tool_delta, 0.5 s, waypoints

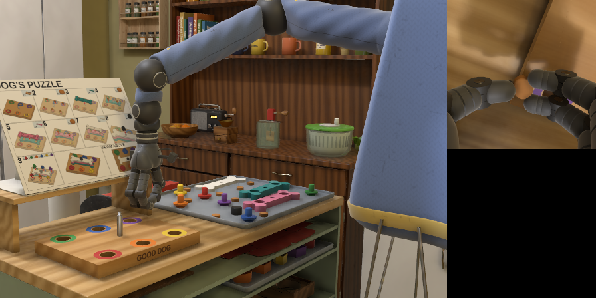R -202 395 1484, 0 100 0, -37 0 -93, 11, tips 0 -18 158, 15 16 160, -15 14 159. Base. Camera 1338, 0 15 99, 100 -1 0

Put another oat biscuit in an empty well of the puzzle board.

R472547513500499492489t500502498i500495498m500498499 B500500500
